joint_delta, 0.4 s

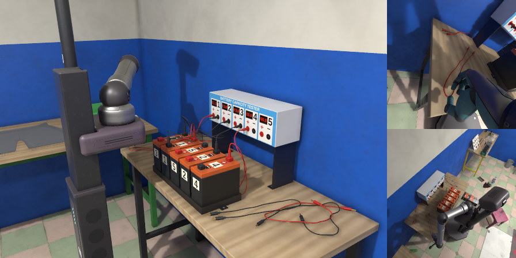R joints -59 77 31 82 -79 70 163, 255 455 837, 3 6 -100, 86 -51 0, 7, tips 17 31 106, 18 63 108, 6 44 74, -10 41 66, -21 39 59. Torso joints 829. Base. Camera -312 -1192 1502, 49 81 -32, 85 -53 -2

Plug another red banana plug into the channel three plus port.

R506461508526518511490501t500500500i500500500m499500501r500500500l501501499
